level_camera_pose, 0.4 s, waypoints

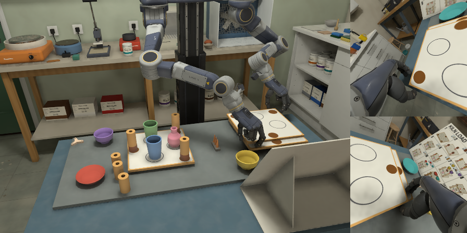R 266 595 873, 0 100 0, 82 0 -58, 48, tips 15 15 124, 24 78 125, 6 78 125, -10 40 66, -21 40 59. L 450 595 1134, 0 100 1, -82 0 58, 47, tips 15 -16 124, 24 -78 125, 6 -79 125, -10 -40 66, -21 -39 60. Base. Camera 649, -2 48 88, 100 3 0
R567649468500600500582500442048t500500500i500500500m500500500r500500500l500500500 L613649533500600501418500558047t500500500i500500500m500500500r500500500l500500500 B500500500

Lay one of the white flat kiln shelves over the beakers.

R567649474500600499578500437048i500499500r500501500l500500499 L612649528500600500422500563047l501500499
